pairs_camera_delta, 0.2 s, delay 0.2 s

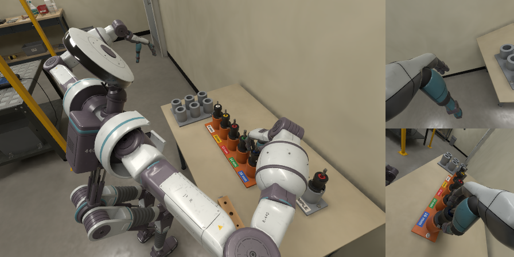R 295 110 948, 12 73 68, -37 -60 71, 56, tips 21 20 153, 34 95 154, 9 96 155. L -334 -512 1466, 10 73 68, -74 51 -44, 119, tips 22 14 152, 30 -130 154, 6 -130 154. Camera 916, -10 -73 -68

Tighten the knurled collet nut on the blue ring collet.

R: position x=-1 y=-2 z=+1 rotation rx=-5.7 ry=-36.5 rz=-33.1 grip=+1 thumb thumb_x=+0 thumb_y=+0 thumb_z=+0 index index_x=+0 index_y=+0 index_z=+0 middle middle_x=+0 middle_y=+0 middle_z=+0 | L: position x=+0 y=+0 z=+0
